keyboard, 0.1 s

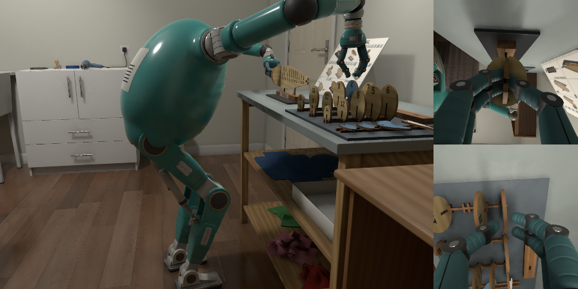R 479 77 1338, 8 100 2, 99 -8 15, 16, tips 0 -17 146, 12 16 147, -12 16 146. L 298 113 1896, 13 47 -88, 99 -1 14, 0, tips 0 9 145, 12 -8 146, -12 -8 146. Base. Camera 1017, 0 24 97, 100 1 0

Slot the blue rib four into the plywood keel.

R> f6 s1 x5 thumb 0 2 -1 index 0 -1 0 middle 0 -2 0
